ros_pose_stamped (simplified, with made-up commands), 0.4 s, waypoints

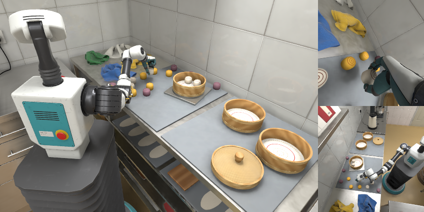R 706 -264 101, 7 -27 -96, 96 -23 14, 40, tips 15 18 124, 23 74 126, 6 73 125, -10 40 60, -21 40 54. Base. Camera -636 -420 759, 81 6 -58, 8 -100 1
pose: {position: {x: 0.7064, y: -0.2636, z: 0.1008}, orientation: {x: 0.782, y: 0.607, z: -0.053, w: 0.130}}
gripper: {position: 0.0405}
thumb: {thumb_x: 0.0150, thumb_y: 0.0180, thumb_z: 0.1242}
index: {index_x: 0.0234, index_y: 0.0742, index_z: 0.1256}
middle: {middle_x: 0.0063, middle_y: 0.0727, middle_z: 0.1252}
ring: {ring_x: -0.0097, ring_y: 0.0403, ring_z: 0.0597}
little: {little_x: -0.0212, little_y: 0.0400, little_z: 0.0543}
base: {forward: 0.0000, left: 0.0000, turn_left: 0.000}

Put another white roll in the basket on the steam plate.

pose: {position: {x: 0.6800, y: -0.3149, z: 0.1408}, orientation: {x: 0.831, y: 0.538, z: -0.065, w: 0.124}}
gripper: {position: 0.0250}
thumb: {thumb_x: 0.0159, thumb_y: 0.0243, thumb_z: 0.1238}
index: {index_x: 0.0236, index_y: 0.0720, index_z: 0.1255}
middle: {middle_x: 0.0063, middle_y: 0.0707, middle_z: 0.1244}
ring: {ring_x: -0.0097, ring_y: 0.0413, ring_z: 0.0587}
little: {little_x: -0.0208, little_y: 0.0401, little_z: 0.0542}
base: {forward: -0.0001, left: 0.0000, turn_left: 0.000}
